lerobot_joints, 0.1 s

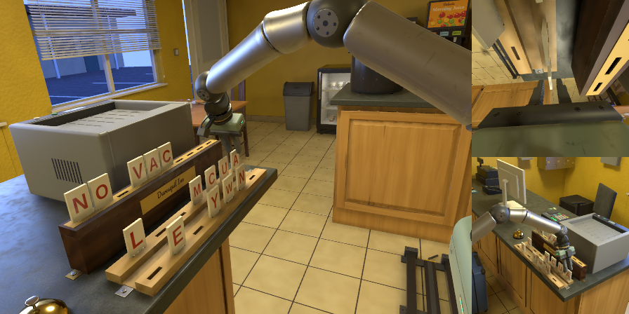R joints 4 52 -14 67 -18 58 87, 684 -226 92, 0 -45 -89, 100 0 0, 24. Torso joints 585. Base. Camera 253 573 405, 44 -83 -35, -89 -45 -7
{"j1.pos": 3.5, "j2.pos": 52.3, "j3.pos": -14.1, "j4.pos": 66.6, "j5.pos": -17.7, "j6.pos": 57.6, "j7.pos": 87.1, "grip.pos": 22, "t1.pos": 585.3, "forward.pos": 0.0, "left.pos": 0.0, "turn_left.pos": 0.0}

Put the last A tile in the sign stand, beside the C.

{"j1.pos": 3.6, "j2.pos": 54.0, "j3.pos": -14.6, "j4.pos": 67.1, "j5.pos": -18.0, "j6.pos": 55.3, "j7.pos": 87.8, "grip.pos": 22, "t1.pos": 585.3, "forward.pos": 0.0, "left.pos": -0.1, "turn_left.pos": 0.0}
